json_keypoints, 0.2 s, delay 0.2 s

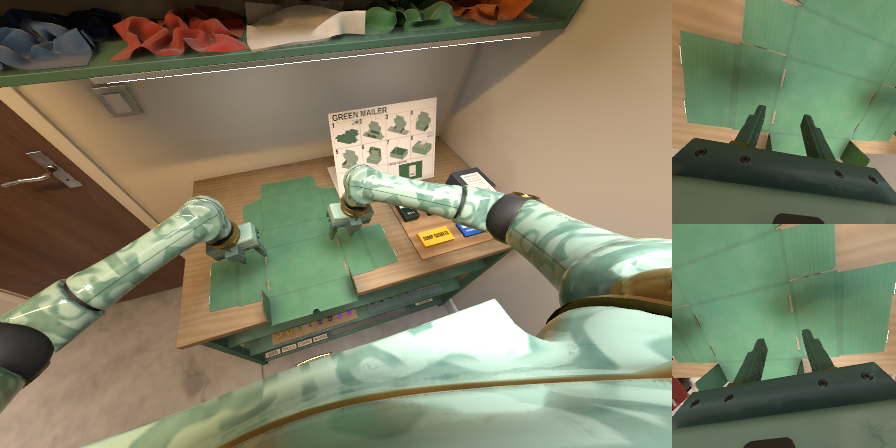R 446 -148 967, 9 19 -98, 0 -98 -19, 50. L 447 107 967, 9 -19 -98, -1 -98 19, 50. Base. Camera 97 -22 1515, 57 -18 -80, -30 -95 0
{"right": {"points": [435.5, -170.9, 1083.9, 445.9, -113.9, 973.1, 446.1, -182.4, 959.9]}, "left": {"points": [436.7, 130.8, 1084.7, 446.6, 73.3, 974.2, 447.5, 141.7, 960.7]}, "base": [0.0, 0.0, 0.000]}

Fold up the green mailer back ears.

{"right": {"points": [503.0, -212.5, 1058.9, 521.2, -165.6, 944.5, 521.0, -234.9, 937.2]}, "left": {"points": [503.7, 171.6, 1058.4, 521.8, 123.0, 944.7, 522.4, 192.3, 936.5]}, "base": [0.0, -0.1, 0.000]}
